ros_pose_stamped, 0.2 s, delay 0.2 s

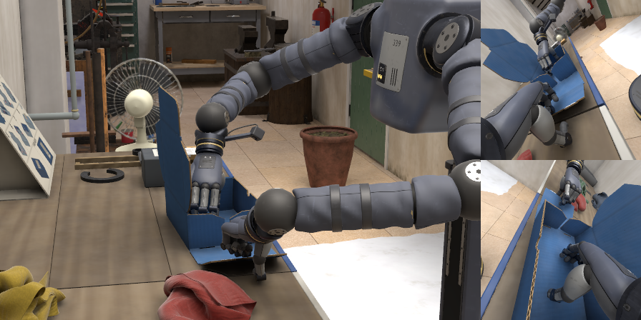R 493 -41 837, 1 1 -100, 34 94 1, 71, tips 15 6 125, 21 94 125, 4 90 126, -12 95 121, -27 94 107. L 480 231 832, 3 -31 -95, -11 95 -31, 29, tips 16 -17 107, 16 -78 107, 6 -44 74, -10 -40 66, -21 -39 59. Base. Camera 817 1547 1372, -23 -94 -24, -97 24 0
right_pose: {position: {x: 0.4925, y: -0.0411, z: 0.8373}, orientation: {x: 0.175, y: 0.985, z: 0.004, w: 0.004}}
right_gripper: {position: 0.0714}
right_thumb: {thumb_x: 0.0148, thumb_y: 0.0058, thumb_z: 0.1245}
right_index: {index_x: 0.0211, index_y: 0.0943, index_z: 0.1252}
right_middle: {middle_x: 0.0044, middle_y: 0.0901, middle_z: 0.1256}
right_ring: {ring_x: -0.0123, ring_y: 0.0947, ring_z: 0.1215}
right_little: {little_x: -0.0273, little_y: 0.0943, little_z: 0.1073}
left_pose: {position: {x: 0.4800, y: 0.2309, z: 0.8324}, orientation: {x: -0.055, y: 0.986, z: -0.156, w: 0.008}}
left_gripper: {position: 0.0293}
left_thumb: {thumb_x: 0.0160, thumb_y: -0.0165, thumb_z: 0.1070}
left_index: {index_x: 0.0159, index_y: -0.0780, index_z: 0.1074}
left_middle: {middle_x: 0.0060, middle_y: -0.0435, middle_z: 0.0742}
left_ring: {ring_x: -0.0098, ring_y: -0.0398, ring_z: 0.0659}
left_little: {little_x: -0.0215, little_y: -0.0389, little_z: 0.0593}
base: {forward: 0.0000, left: 0.0000, turn_left: 0.000}

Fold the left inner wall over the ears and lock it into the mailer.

right_pose: {position: {x: 0.4908, y: -0.0458, z: 0.8191}, orientation: {x: 0.174, y: 0.985, z: 0.000, w: -0.003}}
right_gripper: {position: 0.0663}
right_thumb: {thumb_x: 0.0139, thumb_y: 0.0099, thumb_z: 0.1249}
right_index: {index_x: 0.0209, index_y: 0.0933, index_z: 0.1252}
right_middle: {middle_x: 0.0039, middle_y: 0.0896, middle_z: 0.1268}
right_ring: {ring_x: -0.0123, ring_y: 0.0944, ring_z: 0.1213}
right_little: {little_x: -0.0276, little_y: 0.0958, little_z: 0.1071}
left_pose: {position: {x: 0.4843, y: 0.2034, z: 0.8375}, orientation: {x: -0.055, y: 0.986, z: -0.154, w: 0.008}}
left_thumb: {thumb_x: 0.0160, thumb_y: -0.0160, thumb_z: 0.1065}
left_index: {index_x: 0.0157, index_y: -0.0781, index_z: 0.1074}
left_middle: {middle_x: 0.0060, middle_y: -0.0435, middle_z: 0.0743}
left_ring: {ring_x: -0.0098, ring_y: -0.0397, ring_z: 0.0660}
left_little: {little_x: -0.0213, little_y: -0.0389, little_z: 0.0593}
